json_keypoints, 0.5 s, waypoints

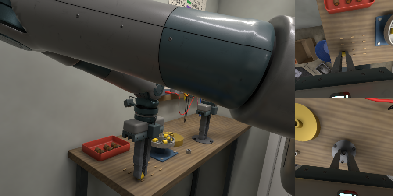R 466 -374 16, 0 0 -100, -3 -100 0, 24. L 460 108 23, 0 0 -100, -3 -100 0, 14. Base. Camera 125 545 349, 60 -78 -18, -78 -62 9
{"right": {"points": [465.7, -374.0, 135.6, 466.7, -352.1, 15.6, 465.4, -395.7, 15.6]}, "left": {"points": [460.1, 107.9, 143.3, 459.1, 90.9, 23.3, 460.0, 125.1, 23.3]}, "base": [0.0, 0.0, 0.000]}

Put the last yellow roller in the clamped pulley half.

{"right": {"points": [465.8, -373.9, 135.5, 466.3, -363.9, 15.5, 465.8, -383.9, 15.5]}, "left": {"points": [462.0, 104.0, 175.6, 461.6, 88.2, 55.5, 461.9, 120.2, 55.6]}, "base": [0.2, 0.1, 0.000]}
